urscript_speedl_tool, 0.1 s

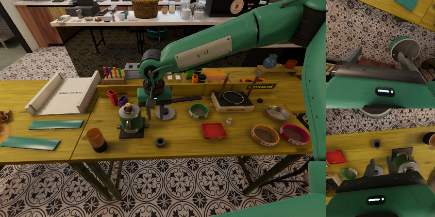R -29 397 369, 0 100 0, -99 0 -14, 35. L -616 302 141, 0 100 0, 99 0 17, 110. Base. Head -10 44. Camera 577, 0 70 72, 100 0 0

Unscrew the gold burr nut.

speedl(in_tool([-0.107, 0.142, -0.060, 0.00, 0.00, 0.86]), a=5) # right
rq_move(174) # right
speedl(in_tool([0.000, 0.000, 0.000, 0.00, 0.00, 0.00]), a=5) # left
rq_move(0) # left
set_base([0.000, 0.000, 0.00])
set_head([0.00, 0.00])
